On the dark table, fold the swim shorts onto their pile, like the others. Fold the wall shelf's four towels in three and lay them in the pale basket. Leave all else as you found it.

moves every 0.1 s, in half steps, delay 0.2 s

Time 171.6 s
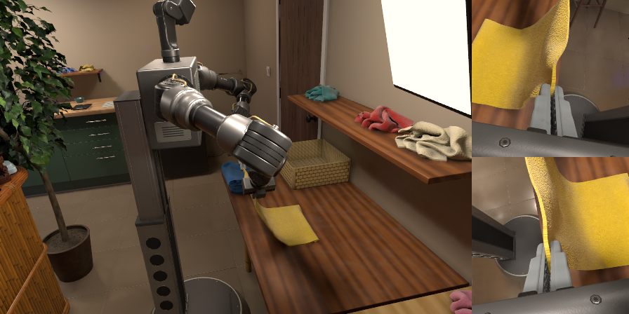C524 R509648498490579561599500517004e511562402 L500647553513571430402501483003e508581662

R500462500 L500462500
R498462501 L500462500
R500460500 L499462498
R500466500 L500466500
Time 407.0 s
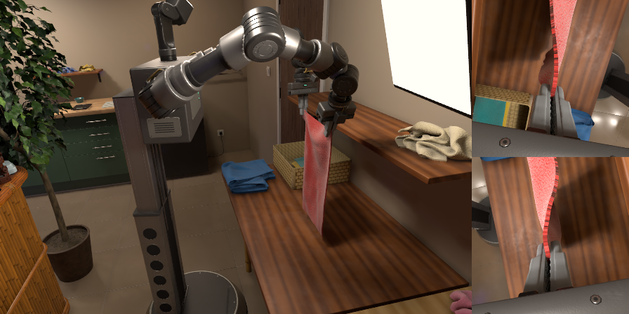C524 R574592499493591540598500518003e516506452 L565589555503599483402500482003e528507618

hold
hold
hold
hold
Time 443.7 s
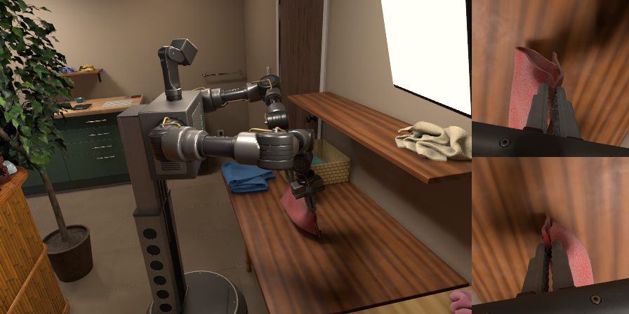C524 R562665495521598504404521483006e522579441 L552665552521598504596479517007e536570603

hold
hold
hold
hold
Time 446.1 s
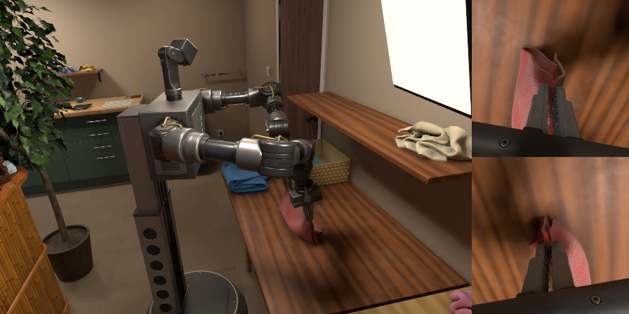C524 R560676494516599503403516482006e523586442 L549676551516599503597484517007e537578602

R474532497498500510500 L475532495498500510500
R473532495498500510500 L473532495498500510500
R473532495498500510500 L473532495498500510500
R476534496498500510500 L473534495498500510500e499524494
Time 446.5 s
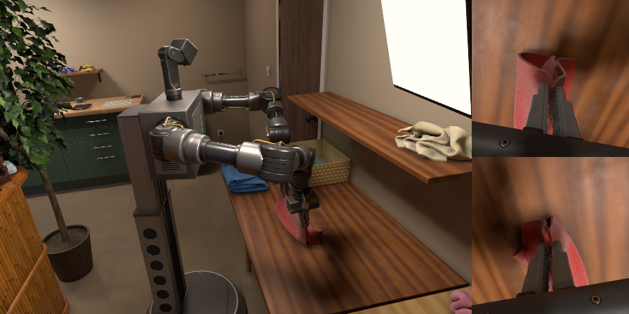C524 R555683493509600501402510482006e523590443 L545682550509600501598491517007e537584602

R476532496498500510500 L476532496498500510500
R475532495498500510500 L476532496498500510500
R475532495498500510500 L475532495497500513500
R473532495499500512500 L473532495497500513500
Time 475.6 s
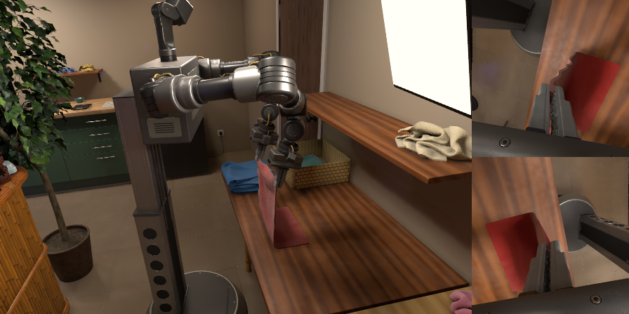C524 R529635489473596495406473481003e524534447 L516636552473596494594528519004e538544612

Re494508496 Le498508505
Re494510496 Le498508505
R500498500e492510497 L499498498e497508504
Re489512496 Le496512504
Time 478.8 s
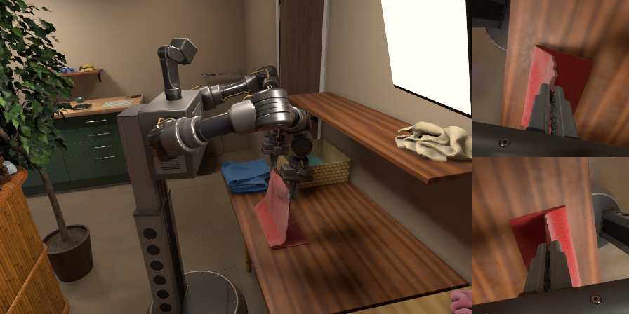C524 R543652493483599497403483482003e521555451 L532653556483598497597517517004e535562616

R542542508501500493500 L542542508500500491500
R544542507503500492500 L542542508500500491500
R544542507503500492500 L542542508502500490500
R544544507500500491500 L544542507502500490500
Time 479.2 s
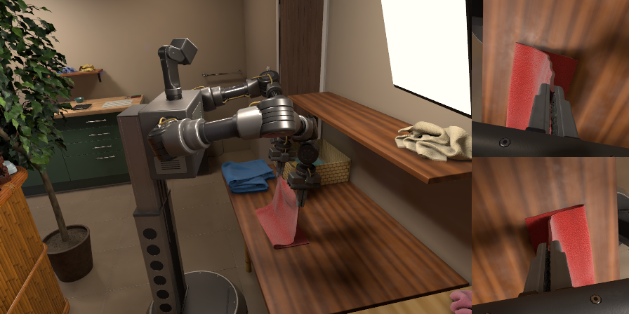C524 R552660494488599498402488482003e525561455 L540661558487599498598513517004e536567614

R542542508500500491500 L541542506503500492500
R539542507501500493500 L542542508501500493500e502520486
R540542509503500492500 L540542509500500491500
R542544508502500490500 L539542507500500491500
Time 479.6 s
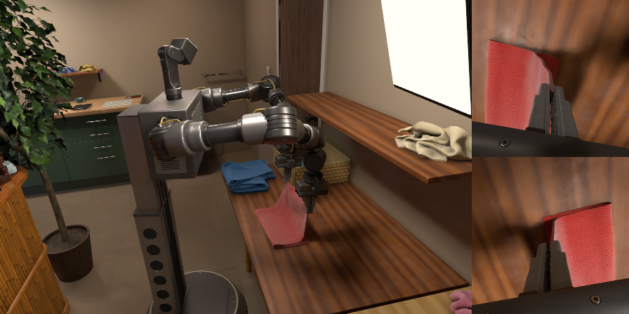C524 R560669496493600498402493482003e528568459 L549670560493600499598507517004e537572613

R541542506502500490500 L541540506502500490500
R541542506502500490500 L541542506502500490500
R541544506502500490500 L542542508502500490500
R539542507502500490500 L540542509502500490500
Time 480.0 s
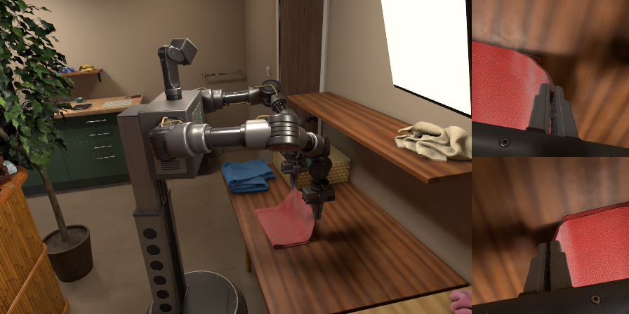C524 R569678497499600500402499482003e530576463 L557678561498600500598502517004e537577610

R538542508502500490500e506552513 L539540507502500490500
R537540506502500490500 L537540506502500490500
R534540505502500490500 L534538505502500490500
R531536505502500490500 L529536505502500490500
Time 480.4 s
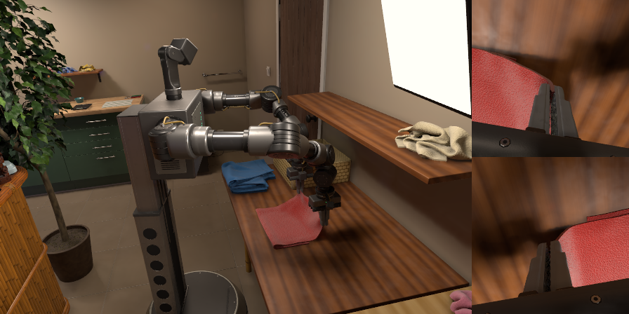C524 R577686499505600501402505482003e531584467 L565687563504600501598496517004e538584607

R525534505500500491500 L525532505502500490500
R525530505500500491500 L524530504500500491500
R522530505502500490500 L522530505500500491500
R520528504502500490500 L520528504502500490500
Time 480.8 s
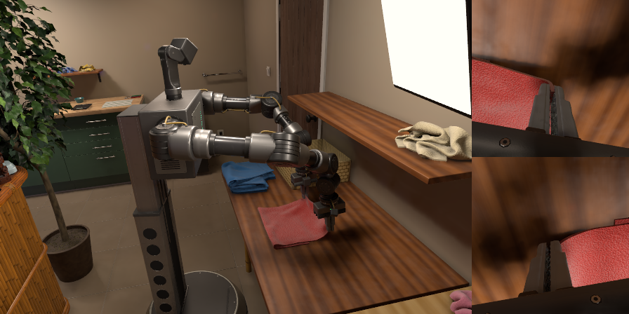C524 R583694500510599502402511482003e531592470 L572694564510600502598490517004e537590605

R515526504501500493500 L517526503502500490500
R510516502 L510514502
R504506500501502497500 L504506503
hold
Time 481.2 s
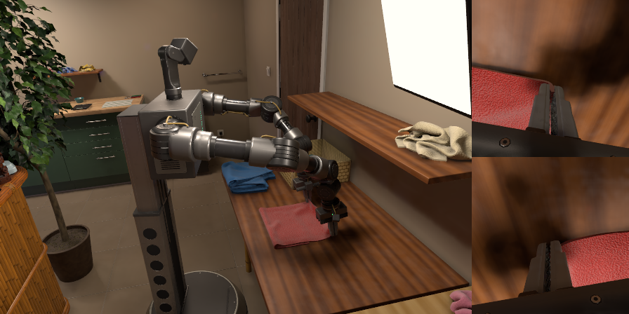C524 R587700501516599503403516482003e531597472 L576700564515599503597484517004e537594603

hold
hold
hold
R503500501500500500506 L503502501500500500510
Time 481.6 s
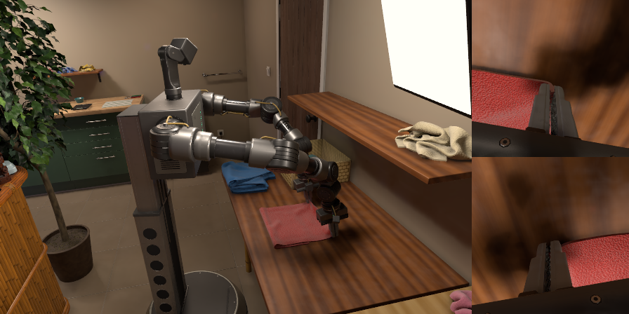C524 R588701501517598503403517483003e531598472 L576700565516599503597483517004e536595603

R505502502500500500514 L507502501500500500514
R508502503 L510502502
R510502502500500500515 L510500502499500498521
R511500504 L510500502
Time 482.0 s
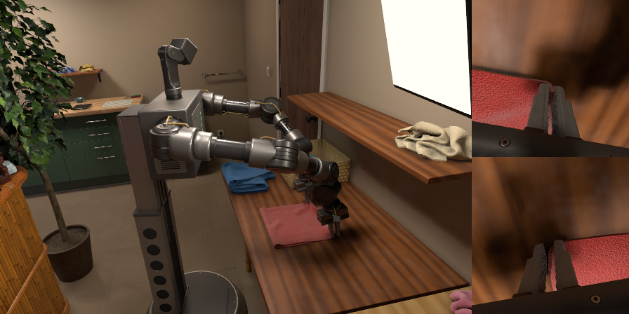C524 R588701501517599503403517483017e531598473 L577701565516599503597484517013e536595603

R511500504500498500505 L510500502500500500504
R510496502 L510498502
R512492501 L512492501
R512484501 L513484503
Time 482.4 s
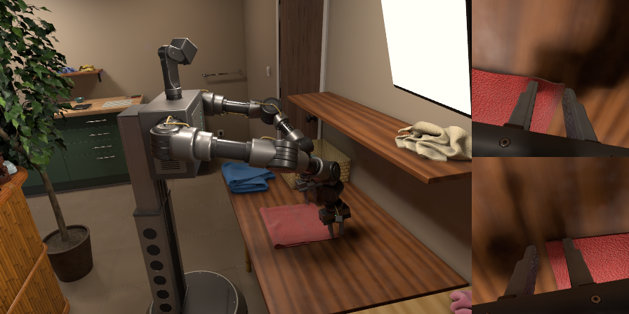C524 R590701501517599503403517482032e531599475 L579701565516599503597483517031e536596603

R513478503 L513478503
L508484503
R503492501
hold
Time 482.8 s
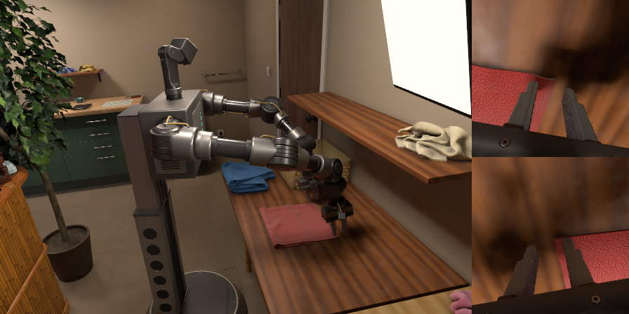C524 R593698502517598503403517482032e532598477 L581698565517599503597483517031e536595602

hold
hold
hold
R492478502499500503507 L492476497501500502508
R483458502499500503513 L484456495499500503513
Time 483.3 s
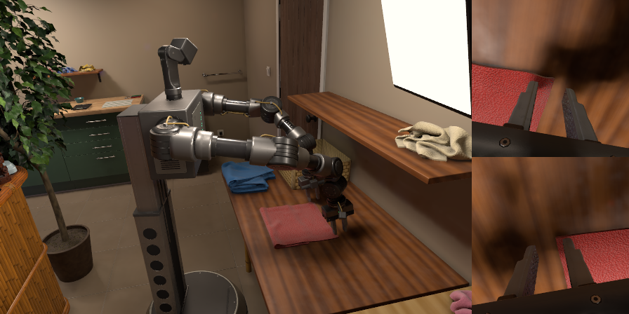C524 R593697502517599503403517482032e532598477 L582698565516599503597483517031e536594602

R476454501500500504500 L478454491498500505500
R468468498499502507500 L471470490499500507500
R462484499499502512500 L465484488498500510500
R454498498498500514503 L458496487498500514503
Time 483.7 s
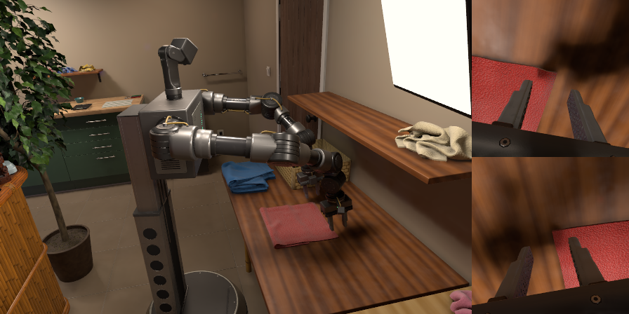C524 R590692502515599503403515482045e532592474 L579692565515599502597485517044e537589604

R447502497496500515500 L449502487497500517500
R439504494496500515500 L440504483497502517500
R428504495497502517500 L433506482496502515500
R421508494497502517503 L426508481496502515503
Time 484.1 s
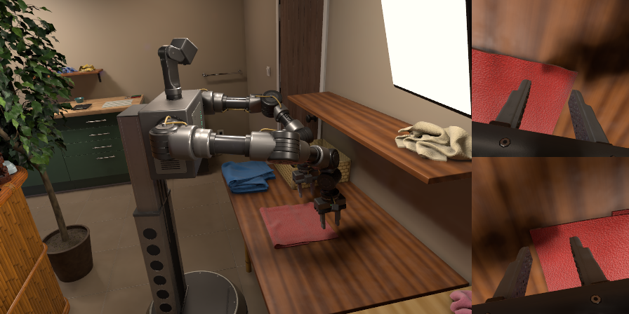C524 R581690501507600501402507483048e532590471 L571690562506600501598494517047e537588605

R414510493497500517500 L419510480499500516500e500506500
R416514493496500515500 L420512482499500516500e501510497
R441510494498500510500 L446510486e499506498
L477504494
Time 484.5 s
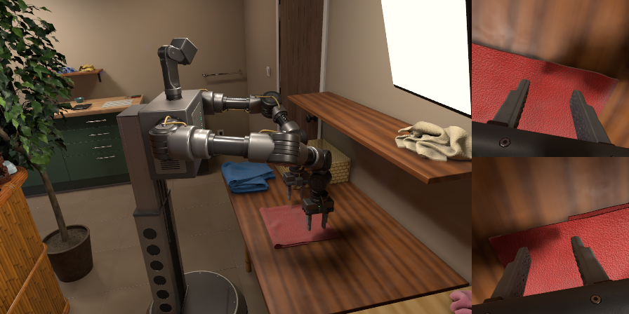C524 R566691500496600499401496484051e531590465 L556691558496600499599504516050e537589606

hold
hold
hold
hold
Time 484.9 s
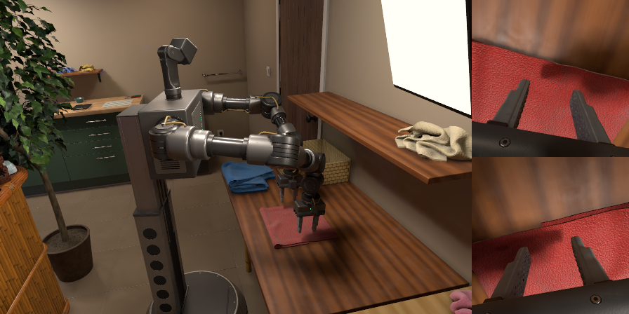C524 R559693499492600498402492484051e530590462 L549692556492600499598509516050e537590606

R498514501 L498514501
R498530501 L498530501
R496540502501502502500 L498540501500502500500
R497540499 L503540501
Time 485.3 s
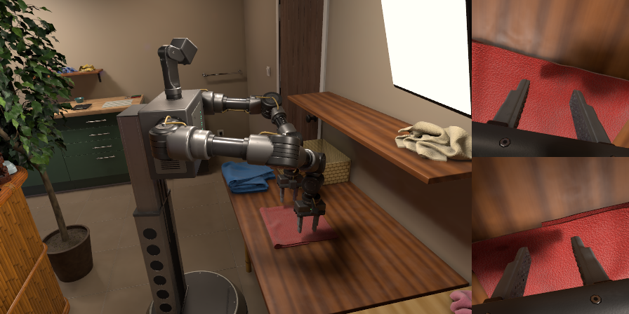C524 R559693500492600498402492484051e530591463 L549693557491600499598509516050e537591606

R497540499 L500540500
R497536499 L500536500
R498522501499500498500 L498522501
hold
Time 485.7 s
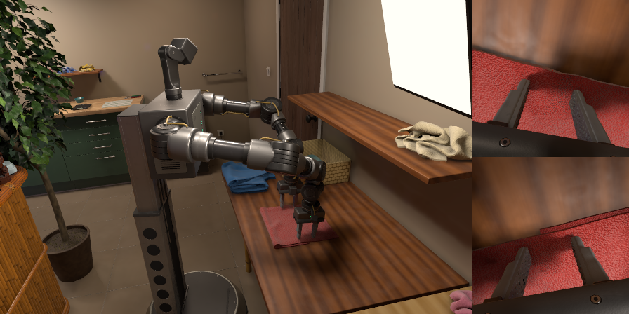C524 R558701500491600499402491485051e530597464 L550701557491600499598509515050e536597604

R497508499
hold
hold
R496506500501500502493 L496506502499500503493
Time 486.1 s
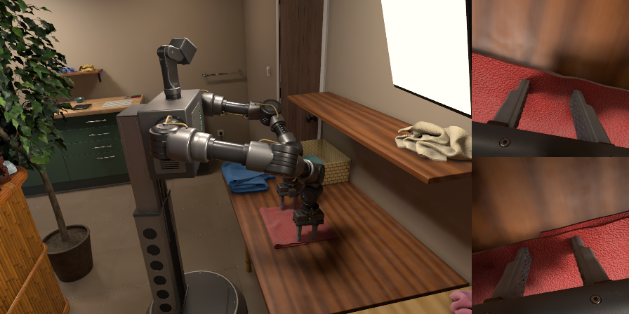C524 R558703500492600498402492485050e530598465 L549703557492600499598508515050e536599604

R493506499501500502490 L494508501499500503490
R490508498 L491508500
R490506498499500503490 L491506500501500502490
R490506498499500503490 L490506498501500502490
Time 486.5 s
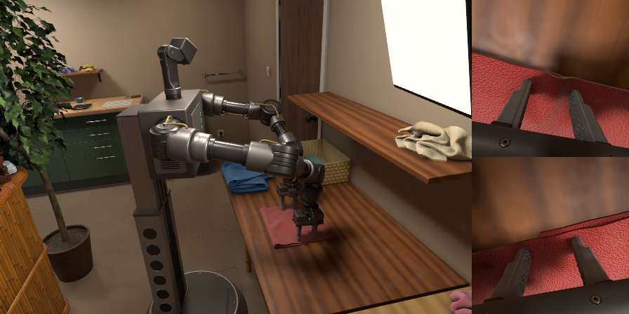C524 R558703500493600499401492485047e530598464 L549704557492600498598508515041e536599604

R490506498499500503490 L491506500501500502494
R492506497 L490506498
R491506495501500502491 L490506498499500503492
R489506496 L488506499
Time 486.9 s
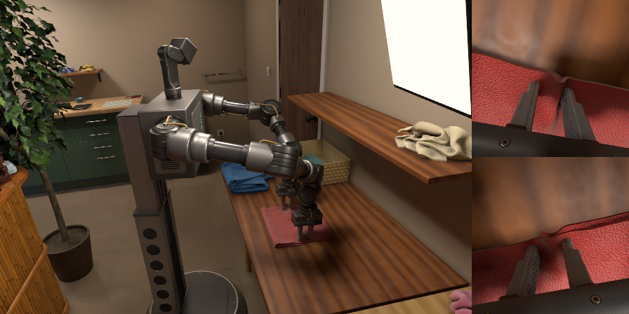C524 R557704500492600499402492485029e529598463 L548704556492600499598508515028e536599604

R489508496498500501494 L491508500500500500494
R489508496498500501500 L491508500
R490508498498500501493 L491508500500500500493
R491508495 L491508500
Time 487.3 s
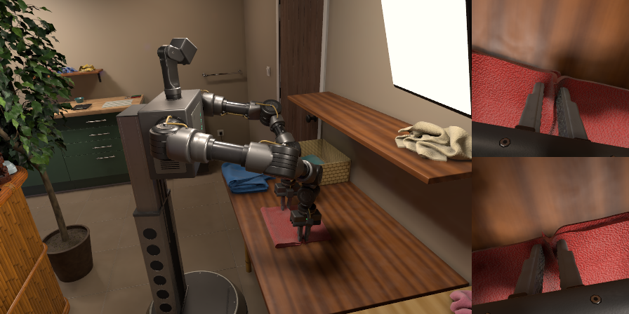C524 R555704499492600499402492485017e529598462 L546704556491600498598509515017e536599605

R491508495501500502493e502498499 L489508501501500502493
R489508496501500502493 L489508501
R489508496499500503495 L491508500501500502494
R491508495498500501495 L494508501501500502494
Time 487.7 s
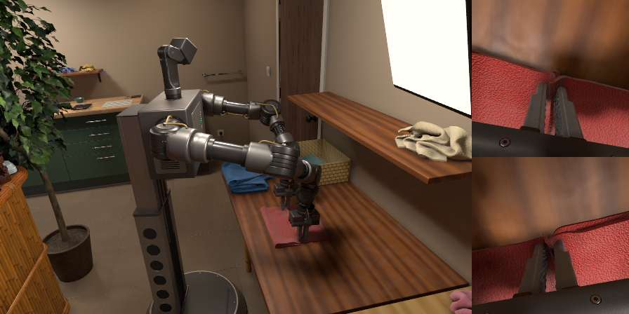C524 R554703499492600499402492485011e529598462 L545703556492600498598508515011e536599605

R494510496498500501495 L494508501501502502495
L496508500500502500495
L496510500500500500495
hold
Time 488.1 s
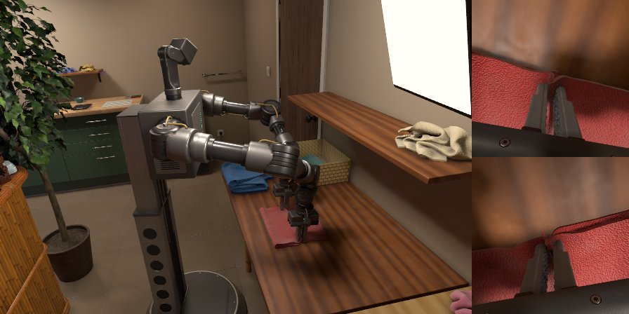C524 R553703499492600499401492485009e529597461 L544703556491600498598509515009e536599605

hold
hold
R496494497502500499500 L496494500502500499500
R496478496502500495500 L496478500502500495500
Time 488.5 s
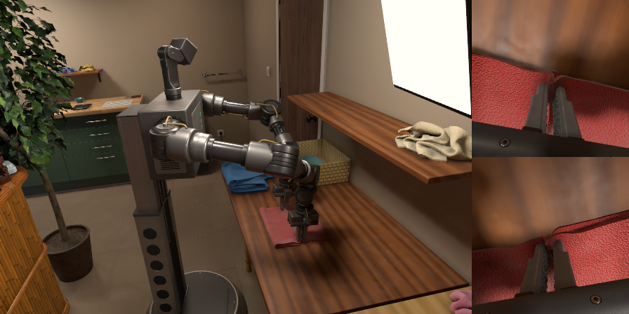C524 R553703499492600499401492485009e529597461 L544704556492600498598509515009e536599605

R498466496501500493500 L498466501503500492500e504468504
R498460496501500493500 L498458501502500490500e505462502
R497458499501500493500 L498458501503500492500e503462501
R497460499501500493500 L498460501501500493500
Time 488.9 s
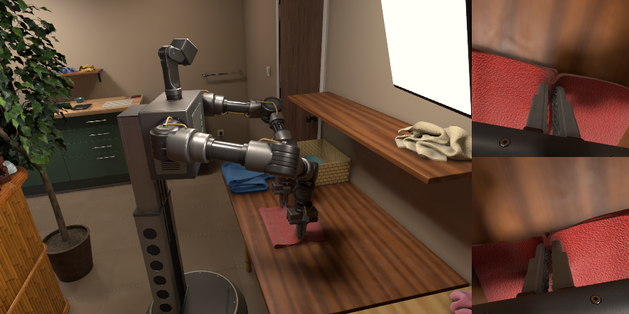C524 R553699499496600500401496485006e528594458 L544699556495600499599505515007e537596606

R500476500 L500476500
R500490500499500498500
L501500502
R500500500
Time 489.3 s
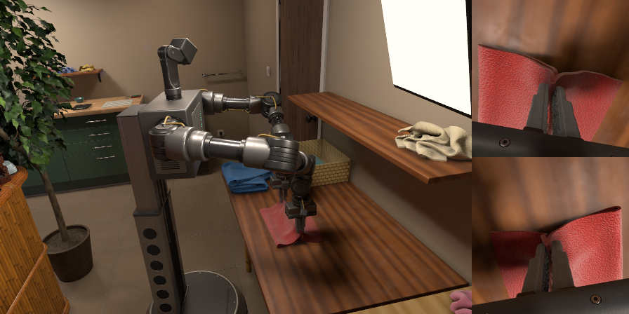C524 R552693499499600500401500485006e528589454 L543692556499600499599501515007e537590607

hold
hold
hold
R501502497
hold
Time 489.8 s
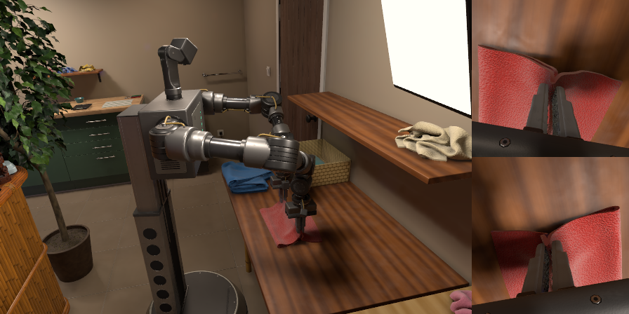C524 R552692499500600500401500485006e528589454 L544692556499600499599501515007e537590607

hold
hold
R499510498 L500510500
R499520498 L500520500
R500526500 L501526502
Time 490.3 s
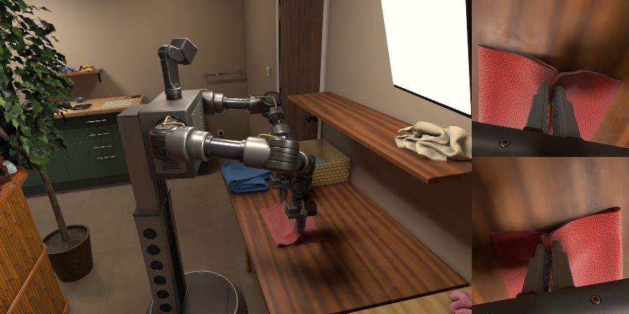C524 R552693499500600500401500485006e528589454 L544693556499600499599501515007e537590607

R502526499 L501526502
R502526499 L501526502
R502526499 L500526500
R500526500 L500526500
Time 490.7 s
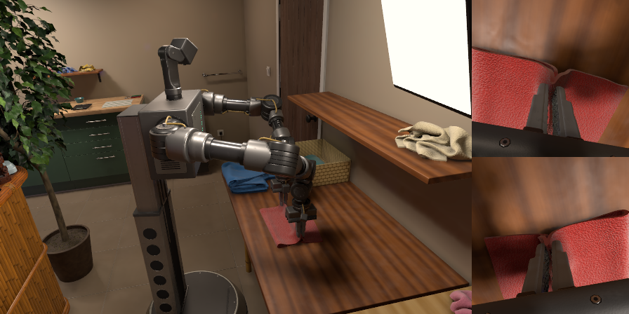C524 R553698498499600500401499485006e528593455 L544698556499600499599501515007e537593606

R500526500 L503524501
L501518502
R500510500
hold
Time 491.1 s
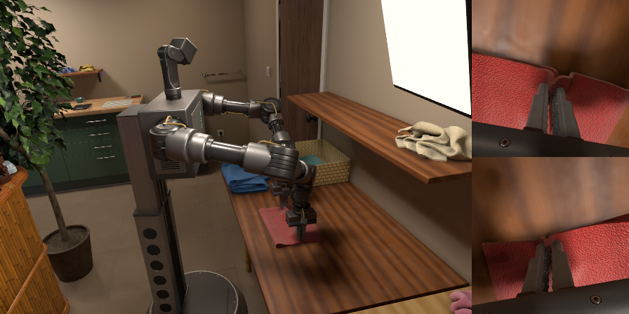C524 R553702498500600500401500485006e528596456 L544702555500600499599500515007e537597606

hold
R500508500
R500508500500500500515 L501502502502500499500
R503508501
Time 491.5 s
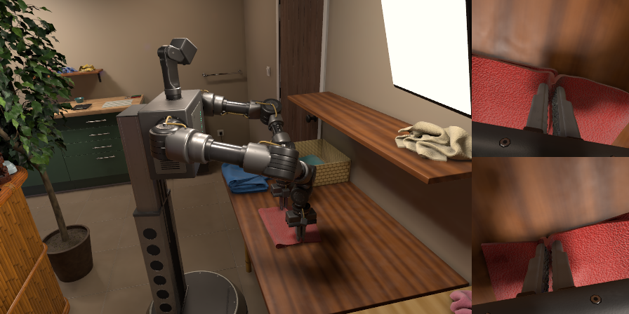C524 R553702498500600500401500485006e528596456 L544703556499600499599501515007e536598605

R503506501500500500537
R503504501
R501498502500500500530
R501494502
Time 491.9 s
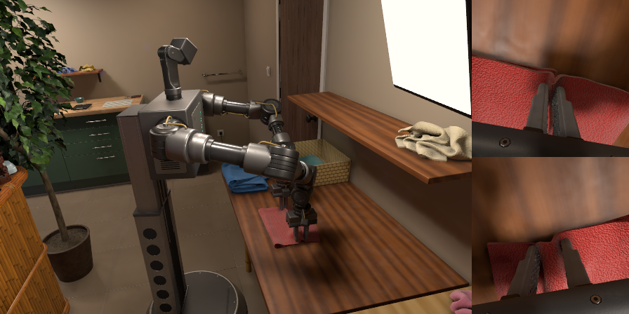C524 R553702498500600500401500485034e528597456 L544703556499600500599501516007e536598605

R501490502500498500505
R501482506
R501474511
R500478509
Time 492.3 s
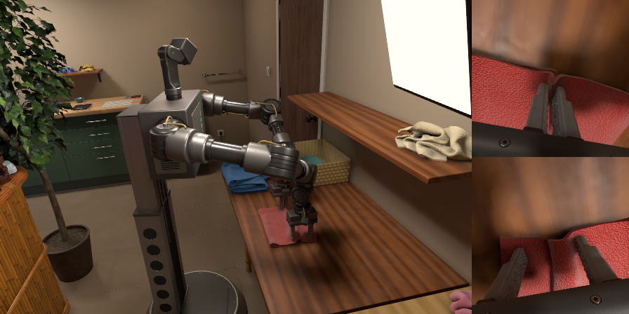C524 R554701499500600500401500485061e528596456 L544703556499600500599501516007e536598605

R498490505
hold
hold
hold
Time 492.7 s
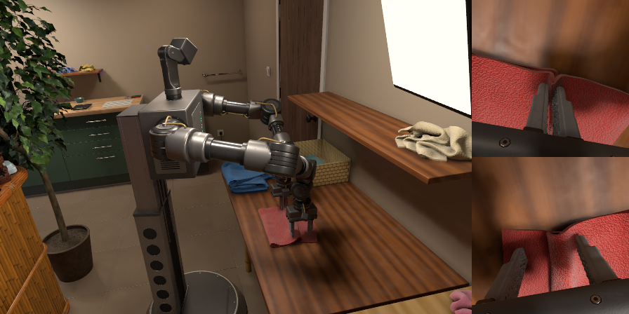C524 R553698500500600500401500484061e528594456 L544703556499600500599501516007e536598605

hold
hold
R501500502
hold
R501500502
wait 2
R499500498510502502503
R498500496520500504506
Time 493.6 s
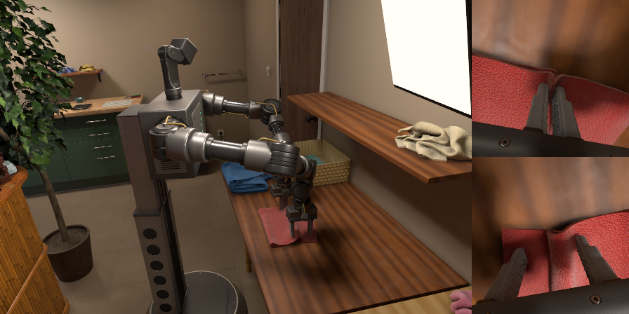C524 R554698500500600500401500484061e528594457 L544703556499600500599501516007e536598605

R498498492526500503500
R499498494529500504509
R499498494529500504500e476506447
R497498495527500505503
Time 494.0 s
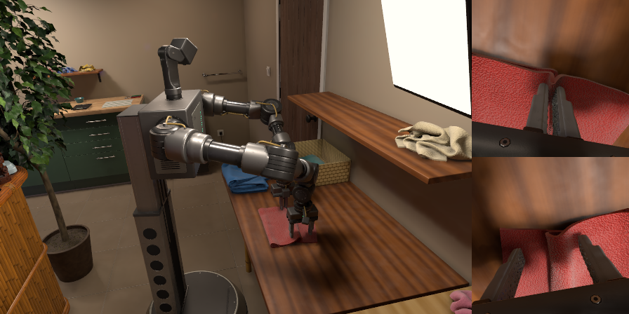C524 R553698500498599511401500484067e525595450 L544703556499600500599501516007e536598605

R497496495527500505500
R497496495527500505503
R499496494529500504500
R499496494529500504503
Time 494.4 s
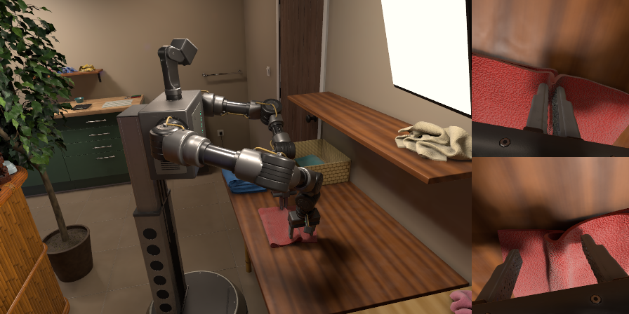C524 R553697499495596529401500485073e521596440 L544703556499600500599501516007e536598605

R498496492527500505500
R497496495527500505503
R499496494527500505500
R496496493526500503500
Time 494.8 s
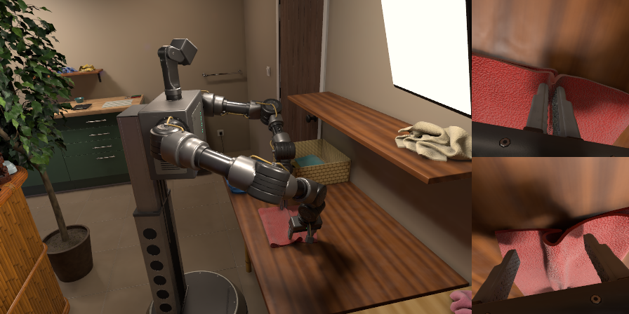C524 R552696497492588547401500484079e516600433 L544703556499600500599501516007e536598605

R499496494517500503500
hold
R501500502
hold
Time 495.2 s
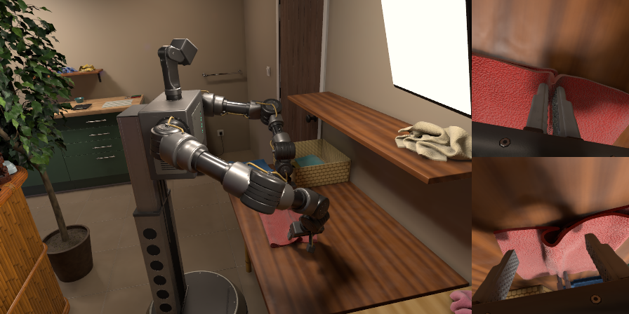C524 R552696496490579560401500484082e512604429 L544703556499600500599501516007e536598605

hold
R496494506488502499496
R495488512477504498492
R495484516471504495500
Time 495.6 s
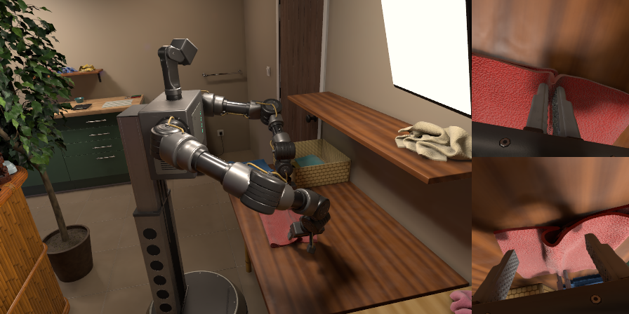C524 R552696496490579561401500484082e512604429 L544703556499600500599501515007e536598605

R493488512469504495496
R494492510469502495500
R495496509470502497496e531468540
R495498507470504497500e534472546
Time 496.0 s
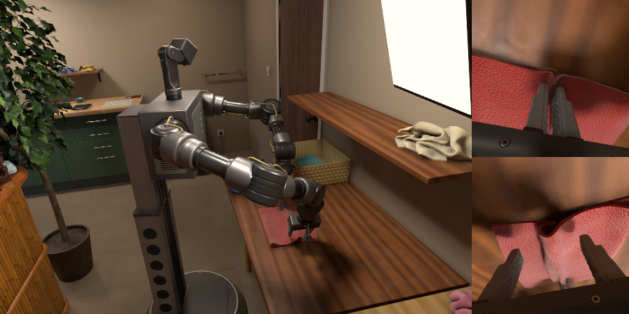C524 R551693498494589546401500487070e515599431 L544703556499600500599501516007e536598605

R496498506469504495496
R496500504469504495500
R498500501470504497500
R498504501474502497500
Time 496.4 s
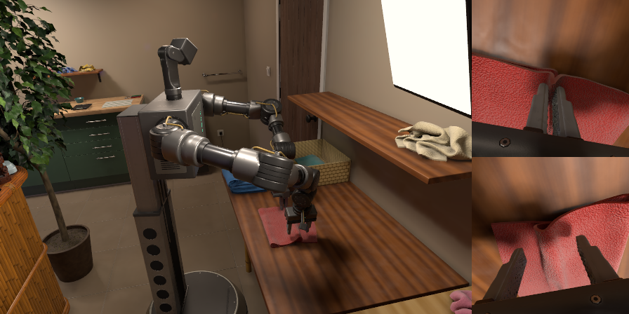C524 R550693500497596526401500489062e520594439 L544703556499600500599501515007e536598605

R501508502481502498497
R498520501486504498500
R497532499487504500500
R497540499488504499500
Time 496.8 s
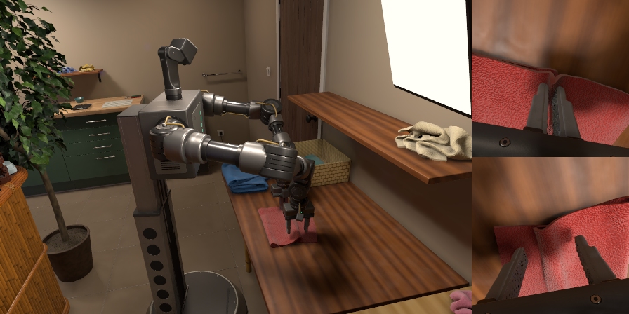C524 R550693500499600509400500491059e525592448 L544703556499600500599501515007e536598605

R498542501489502501500
R498528501493502499500
hold
R500502500
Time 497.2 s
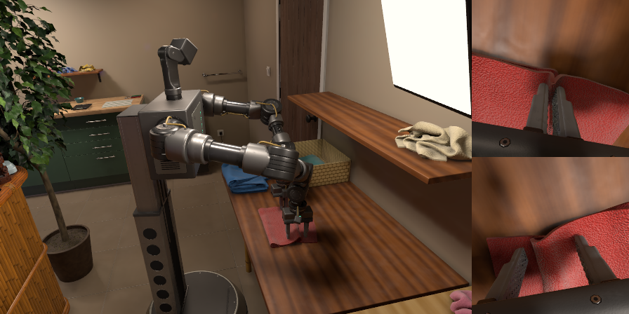C524 R549701500500600501400500494059e527596454 L544703556499600500599501515007e536598605

hold
hold
R500500500500500500493
hold
